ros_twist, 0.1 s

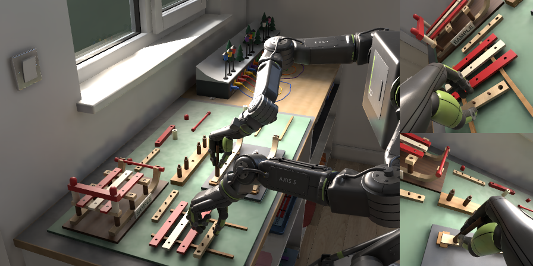R 525 60 80, 14 12 -98, 86 -50 6, 0, tips 15 38 124, 16 56 126, 7 44 63, -10 42 56, -22 41 51. L 519 324 50, 2 7 -100, -97 26 0, 23, tips 15 -28 124, 23 -66 125, 6 -66 125, -10 -40 66, -21 -39 59. Base. Camera 405 1185 763, 13 -88 -46, -99 -14 -2

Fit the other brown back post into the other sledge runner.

right_twist: {linear: {x: 0.001, y: 0.003, z: -0.018}, angular: {x: 0.00, y: 0.00, z: 0.00}}
right_gripper: {position: 0.000}
right_thumb: {thumb_x: 0.000, thumb_y: 0.000, thumb_z: 0.000}
right_index: {index_x: 0.000, index_y: 0.000, index_z: 0.000}
right_middle: {middle_x: 0.000, middle_y: 0.000, middle_z: 0.000}
right_ring: {ring_x: 0.000, ring_y: 0.000, ring_z: 0.000}
right_little: {little_x: 0.000, little_y: 0.000, little_z: 0.000}
left_twist: {linear: {x: 0.000, y: 0.000, z: 0.000}, angular: {x: 0.00, y: 0.00, z: 0.00}}
left_gripper: {position: 0.023}
left_thumb: {thumb_x: 0.000, thumb_y: 0.000, thumb_z: 0.000}
left_index: {index_x: 0.000, index_y: 0.000, index_z: 0.000}
left_middle: {middle_x: 0.000, middle_y: 0.000, middle_z: 0.000}
left_ring: {ring_x: 0.000, ring_y: 0.000, ring_z: 0.000}
left_little: {little_x: 0.000, little_y: 0.000, little_z: 0.000}
cmd_vel: {linear: {x: 0.000, y: 0.000}, angular: {z: 0.00}}
